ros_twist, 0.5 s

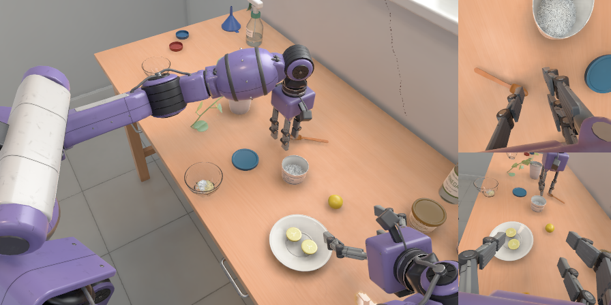R 689 -311 154, 21 76 -62, 96 -26 0, 105. L 823 62 39, 2 -1 -100, -100 2 -2, 42. Camera 269 -508 818, 35 57 -74, 85 -52 0

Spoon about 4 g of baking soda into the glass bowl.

right_twist: {linear: {x: 0.000, y: 0.000, z: 0.000}, angular: {x: 0.00, y: 0.00, z: 0.00}}
right_gripper: {position: 0.105}
left_twist: {linear: {x: 0.043, y: 0.002, z: 0.002}, angular: {x: -0.06, y: -0.06, z: 0.97}}
left_gripper: {position: 0.042}
